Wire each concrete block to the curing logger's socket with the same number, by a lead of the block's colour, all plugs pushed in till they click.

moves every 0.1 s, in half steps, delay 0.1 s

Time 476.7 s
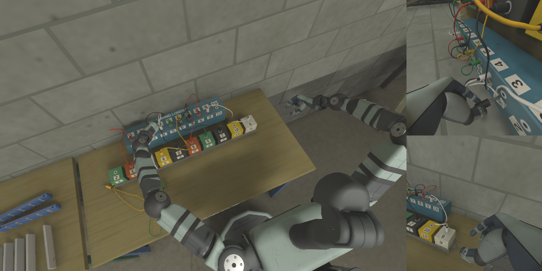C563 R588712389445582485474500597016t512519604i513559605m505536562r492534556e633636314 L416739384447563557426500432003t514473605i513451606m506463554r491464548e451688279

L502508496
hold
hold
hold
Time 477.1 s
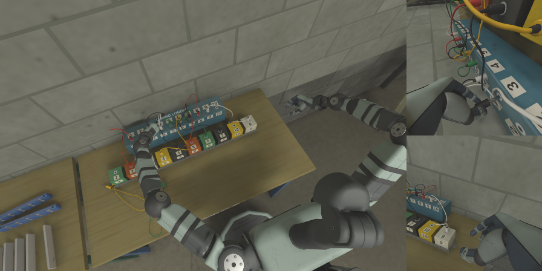C563 R588712389445582485474500597016t512519604i513559605m505536562r492534556e633636314 L416741384447563557426500432003t514473605i513451606m506463554r491464548e451688279

hold
hold
hold
L503496497
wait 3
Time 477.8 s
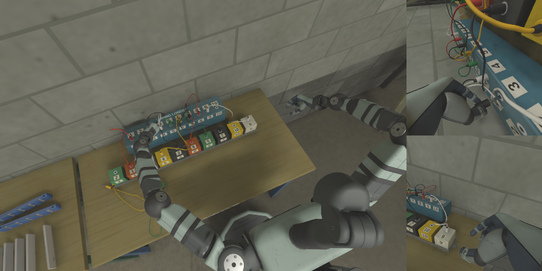C563 R588712389445582485474500597016t512519604i513559605m505536562r492534556e633636314 L416741384447563557426500432003t514473605i513451606m506463554r491464548e451688279

L500502496503500497500t501489497i501509498
L500504496i501510497m500500499r500500499
L500508496503500497500
L501508498
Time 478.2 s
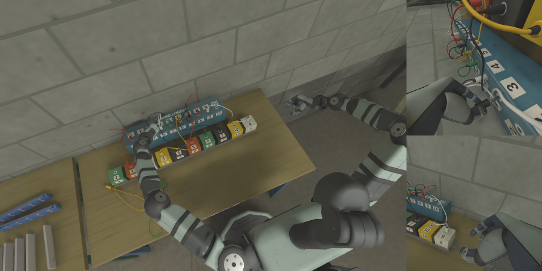C563 R588712389445582485474500597016t512519604i513559605m505536562r492534556e633636314 L416741384448563558426502432003t514472605i513450606m506463554r491464548e450690279

L502512496
L503514497
L502516496t502489496i502511496
L499518497t503487495i502513495
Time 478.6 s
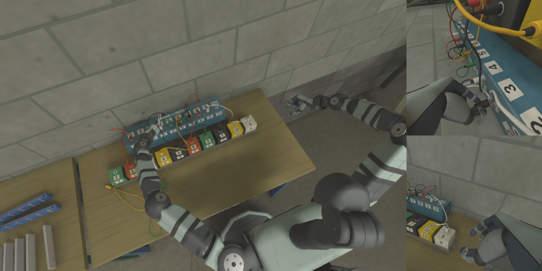C563 R589712389445582485474500597016t512519604i513559605m505536562r492534556e633636314 L416744384448562559426503432003t513472605i513450606m506463553r491464547e450691279

L499514497t503485494i503515494
L500514496t503483494i503517494
Lt504481493i504519493
L500512496t504480492i503521491
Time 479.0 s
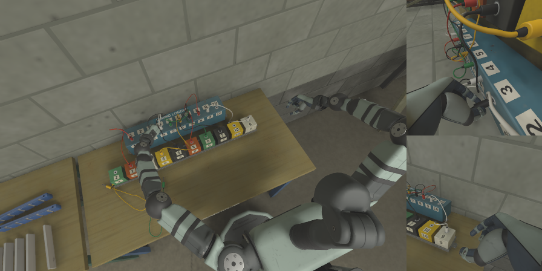C563 R589712389445582485474500597016t512519604i513559605m505536562r492534556e633636314 L416745384448562559426503433002t512471604i513450606m506463553r491464547e450692279

Li504521491
hold
hold
L500506496t504485495i503516494
